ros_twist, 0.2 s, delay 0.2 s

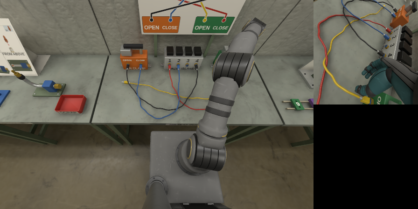R 505 -218 102, -10 -44 -89, 28 85 -45, 29, tips 12 19 105, 18 59 105, 4 60 106. Base. Head 0 62. Camera 4 158 617, 47 0 -88, 0 -100 0

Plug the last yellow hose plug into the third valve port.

twist: {linear: {x: -0.010, y: 0.165, z: 0.000}, angular: {x: 0.11, y: 0.01, z: -0.69}}
gripper: {position: 0.029}
thumb: {thumb_x: 0.000, thumb_y: 0.000, thumb_z: 0.000}
index: {index_x: 0.000, index_y: 0.000, index_z: 0.000}
middle: {middle_x: 0.000, middle_y: 0.000, middle_z: 0.000}
cmd_vel: {linear: {x: 0.000, y: 0.000}, angular: {z: 0.00}}
head: {pan: 0.00, tilt: 0.00}
